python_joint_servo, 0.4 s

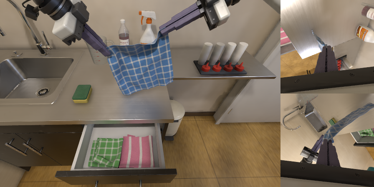R joints 92 33 -66 58 129 -81 -104, 591 -77 1214, 2 85 -52, -71 -35 -61, 2. L joints 105 43 -87 89 104 -70 -44, 579 123 1145, 34 -43 -84, 93 5 35, 2. Torso joints 401. Base. Head 0 46. Camera 150 0 1371, 70 0 -72, 0 -100 0
right.servo_j([1.601, 0.570, -1.156, 1.020, 2.254, -1.422, -1.814])
right.gripper.move(0.002)
left.servo_j([1.837, 0.748, -1.524, 1.556, 1.810, -1.219, -0.769])
left.gripper.move(0.002)
torso.move(0.401)
base.move(0.000, 0.000, 0.000)
head.move(0.001, 0.801)

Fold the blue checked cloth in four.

right.servo_j([1.600, 0.555, -1.221, 0.994, 2.271, -1.319, -1.672])
right.gripper.move(0.000)
left.servo_j([1.891, 0.673, -1.555, 1.460, 1.723, -1.283, -0.778])
left.gripper.move(0.000)
torso.move(0.399)
head.move(0.001, 0.799)
